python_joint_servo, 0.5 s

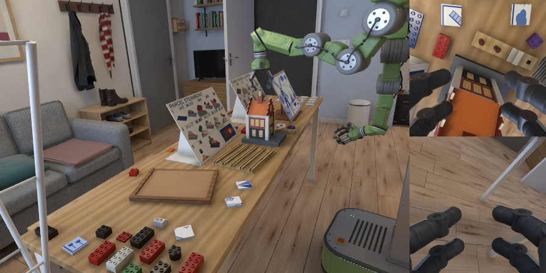R joints 80 -39 52 22 112 -66 -70, 322 -364 636, 88 -22 -42, 5 -84 55, 29, tips 18 -23 147, 18 22 147, -18 22 147, -18 -22 147. L joints -10 32 68 5 53 -136 94, 615 97 1012, -4 -1 -100, -84 -53 4, 52, tips 18 33 147, 18 -34 147, -18 -34 147, -18 34 147. Torso joints 713. Base. Camera -82 1417 1278, 61 -72 -34, -78 -63 -7
right.servo_j([1.398, -0.682, 0.904, 0.390, 1.959, -1.154, -1.218])
right.gripper.move(0.029)
right.move_thumb(0.018, -0.023, 0.147)
right.move_index(0.018, 0.022, 0.147)
right.move_middle(-0.018, 0.022, 0.147)
right.move_ring(-0.018, -0.022, 0.147)
left.servo_j([-0.177, 0.557, 1.193, 0.081, 0.918, -2.382, 1.642])
left.gripper.move(0.052)
left.move_thumb(0.018, 0.033, 0.147)
left.move_index(0.018, -0.034, 0.147)
left.move_middle(-0.018, -0.034, 0.147)
left.move_ring(-0.018, 0.034, 0.147)
torso.move(0.713)
base.move(0.000, 0.000, 0.000)

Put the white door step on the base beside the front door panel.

right.servo_j([1.397, -0.681, 0.903, 0.390, 1.960, -1.153, -1.219])
right.gripper.move(0.030)
right.move_index(0.018, 0.023, 0.147)
right.move_middle(-0.018, 0.023, 0.147)
right.move_ring(-0.018, -0.023, 0.147)
left.servo_j([-0.267, 0.248, 1.351, 0.019, 0.733, -2.071, 2.414])
left.move_thumb(0.018, 0.034, 0.147)
left.move_ring(-0.018, 0.033, 0.146)
